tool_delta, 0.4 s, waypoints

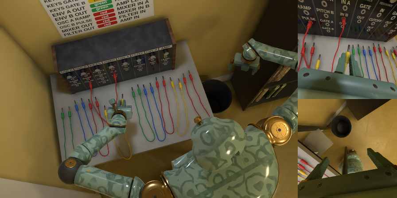R 403 1302 654, 1 100 0, 97 -1 -24, 110. L -207 1293 483, -2 64 77, 100 -2 5, 12. Base. Camera 2227, -5 93 36, 100 6 0

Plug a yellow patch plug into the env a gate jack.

R500500500 L598547553516500487488 B500500500
